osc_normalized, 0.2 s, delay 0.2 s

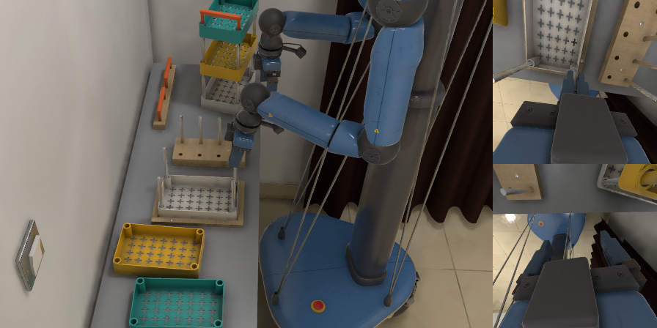R 229 -210 161, 0 0 -100, 0 -100 0, 94. L 361 40 116, 21 -4 -98, -17 -99 0, 9. Base. Camera 532 1216 1264, -12 -71 -70, -99 14 3

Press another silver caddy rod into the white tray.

[0.000, 0.000, 0.000, 0.000, 0.000, 0.000, -1.00, 0.013, -0.013, 0.069, 0.002, -0.008, -0.001, 1.00, 0.000, 0.000, 0.000]
